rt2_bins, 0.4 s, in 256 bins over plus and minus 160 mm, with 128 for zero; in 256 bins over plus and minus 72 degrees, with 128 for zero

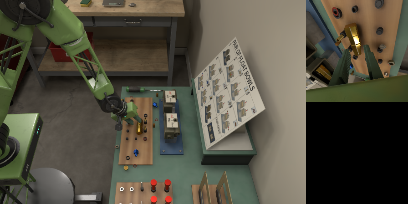R 685 97 927, 45 14 -88, -89 6 -45, 31. Base. Camera 706 -615 1866, 5 66 -75, 100 -7 1

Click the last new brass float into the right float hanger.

0 136 130 113 128 128 128 178 128 128 128
